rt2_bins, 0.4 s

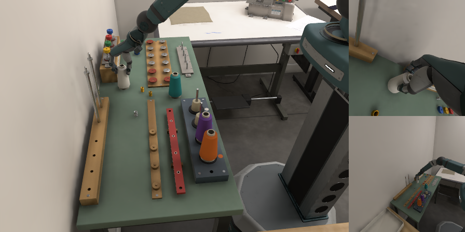R 738 -273 914, 0 0 -100, 92 -40 0, 32, tips 15 26 126, 23 72 125, 3 73 124. Base. Camera 669 683 1513, -11 -74 -67, -99 14 0

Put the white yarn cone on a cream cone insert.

0 109 143 159 128 128 130 211 128 128 128 128 128 128 128 128 128 128 128 128
